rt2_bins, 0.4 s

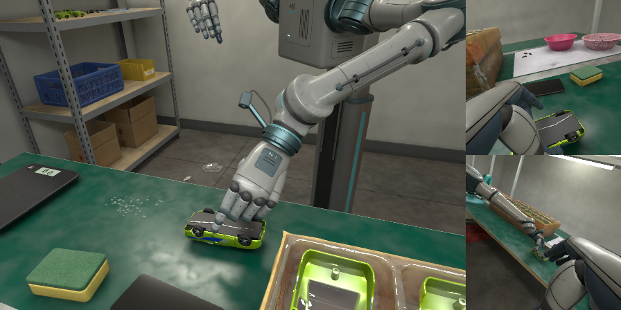R 436 74 281, -16 37 -92, 40 87 28, 93, tips 15 -10 122, 21 103 119, 4 105 123, -13 105 119, -28 101 98. L 607 508 63, 39 -32 -86, -64 -77 -1, 42, tips 15 -6 122, 15 -89 122, 6 -36 87, -8 -31 78, -18 -32 70. Camera 751 894 392, -34 -81 -48, -91 40 -3

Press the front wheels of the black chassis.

0 128 128 128 128 128 128 0 128 128 128 128 128 128 128 128 128 128 128 128 128 128 128 120 135 130 128 128 128 138 128 128 128 128 128 128 128 128 128 128 128 128 128 128 128
